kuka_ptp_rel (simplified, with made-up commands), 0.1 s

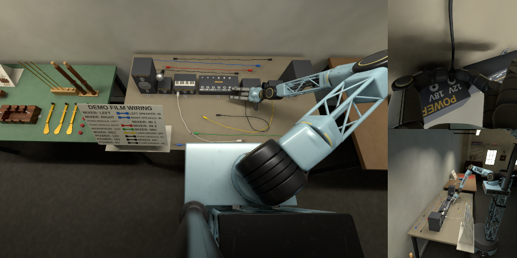R joints 55 83 30 102 -57 -5 -77, 668 -163 22, 42 36 -83, 1 91 40, 9, tips 0 -18 158, 30 121 161, 0 14 161, -30 119 162. Torso joints 787. Base. Head 0 69. Camera -4 203 1112, 36 0 -93, 0 -100 0

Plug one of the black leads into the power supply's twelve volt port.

GRIP(0.0)
SET_thumb({thumb_x 0.0, thumb_y 7.1, thumb_z -4.3})
SET_index({index_x 0.0, index_y -3.4, index_z 2.8})
SET_middle({middle_x 0.0, middle_y -10.5, middle_z -7.3})
SET_ring({ring_x 0.0, ring_y -3.5, ring_z 3.2})
